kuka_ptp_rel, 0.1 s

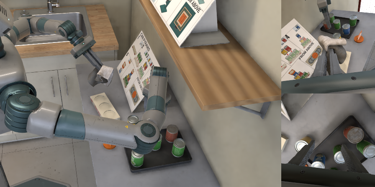R joints 73 32 -73 90 -104 98 33, 659 -186 127, 0 0 -100, 37 -93 0, 82. L joints 53 58 -51 138 -110 57 4, 521 120 257, 41 -68 -61, -90 -41 -14, 9. Torso joints 776. Base. Camera 7 -1086 1225, 40 64 -65, 87 -49 6

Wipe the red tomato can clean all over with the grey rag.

R: PTP_REL {A1 0.41, A2 -0.08, A3 0.22, A4 -3.69, A5 -0.19, A6 -0.49, A7 -0.63}
R: GRIP(83.0)
L: GRIP(6.0)
